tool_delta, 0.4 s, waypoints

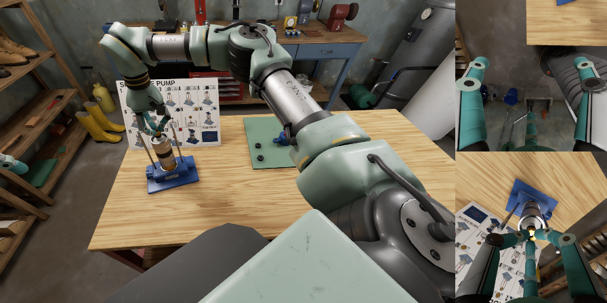R -227 389 447, 0 100 0, -97 0 -25, 12, tips 0 -12 145, 12 8 145, -14 7 145. L -411 244 137, 0 100 0, 82 0 57, 142, tips 0 82 147, 71 -41 147, -71 -41 147. Base. Head -35 48. Camera 640, 0 74 67, 100 0 0

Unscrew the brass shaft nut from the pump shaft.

R500500503500500368488t500505498i491494495m510496495 L500500500500500500500 B500500500
